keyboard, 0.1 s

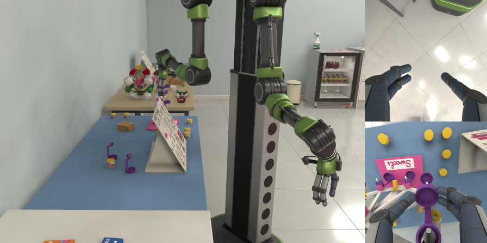R -125 454 2114, -9 100 0, -6 -1 -100, 40, tips 0 -29 145, 12 28 146, -12 29 146. L 476 578 1050, 6 100 -6, 73 0 68, 59, tips 0 39 145, 12 -37 146, -12 -37 146. Base. Camera 706, 0 29 96, 100 0 0

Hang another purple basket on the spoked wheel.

R> thumb 0 -3 0 index 0 2 0 middle 0 2 0
